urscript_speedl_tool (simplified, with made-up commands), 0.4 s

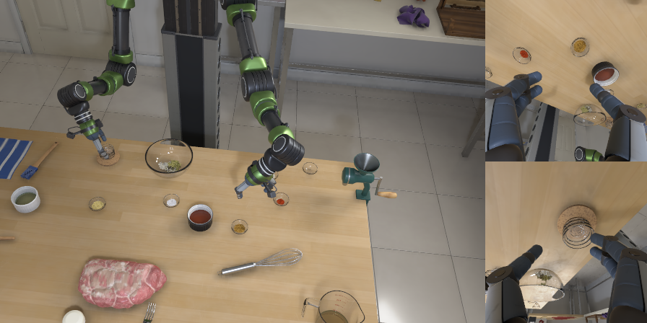R -462 1322 1262, 24 96 10, -38 0 93, 73, tips 0 -46 145, 12 44 147, -12 45 147. L 92 1209 982, -10 97 23, -90 1 -44, 73, tips 0 46 145, 12 -44 147, -12 -45 147. Base. Camera 1412, 4 74 68, 100 -5 0

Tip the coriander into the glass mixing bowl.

right: speedl(in_tool([0.079, -0.242, -0.038, 0.03, -0.01, 0.11]), a=5)
right: rq_move(106)
right: set_thumb([0.000, 0.000, 0.000])
right: set_index([0.000, 0.000, 0.000])
right: set_middle([0.000, 0.000, 0.000])
left: speedl(in_tool([0.002, 0.001, 0.001, 0.00, 0.00, 0.00]), a=5)
left: rq_move(106)
left: set_thumb([0.000, 0.000, 0.000])
left: set_index([0.000, 0.000, 0.000])
left: set_middle([0.000, 0.000, 0.000])
set_base([0.000, 0.000, 0.000])
